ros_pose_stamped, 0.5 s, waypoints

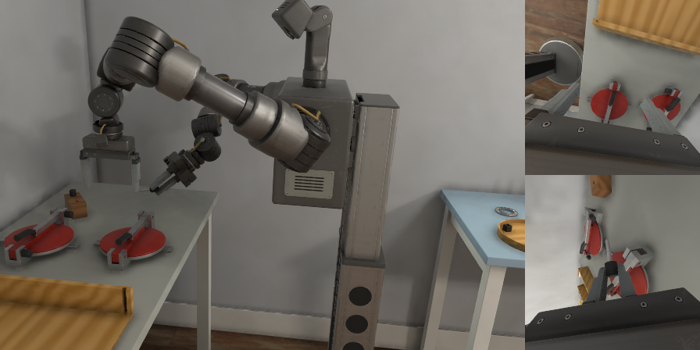R 522 -106 143, 70 39 -59, -38 -50 -78, 20. L 522 220 273, 1 0 -100, 100 0 1, 110. Base. Camera 48 1264 688, 10 -94 -33, -99 -11 4
right_pose: {position: {x: 0.5216, y: -0.1061, z: 0.1425}, orientation: {x: -0.821, y: 0.349, z: -0.276, w: 0.358}}
right_gripper: {position: 0.0199}
left_pose: {position: {x: 0.5216, y: 0.2195, z: 0.2728}, orientation: {x: 0.706, y: 0.709, z: 0.002, w: 0.002}}
left_gripper: {position: 0.1098}
base: {forward: 0.0000, left: 0.0000, turn_left: 0.000}

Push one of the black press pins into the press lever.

right_pose: {position: {x: 0.4576, y: -0.0908, z: 0.1074}, orientation: {x: -0.866, y: 0.175, z: -0.342, w: 0.321}}
right_gripper: {position: 0.0003}
left_pose: {position: {x: 0.5218, y: 0.2195, z: 0.2723}, orientation: {x: 0.706, y: 0.709, z: 0.002, w: 0.002}}
